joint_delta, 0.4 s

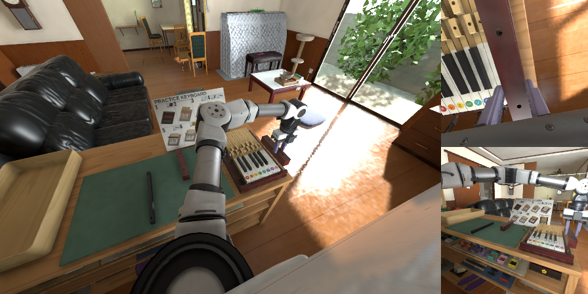R joints 17 101 104 75 74 80 -89, 604 -484 126, -3 2 -100, 0 -100 -2, 34. Torso joints 628. Base. Camera 245 -29 661, 65 -25 -72, -37 -93 0

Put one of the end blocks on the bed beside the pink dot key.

R490499507529521473482466 B500500500
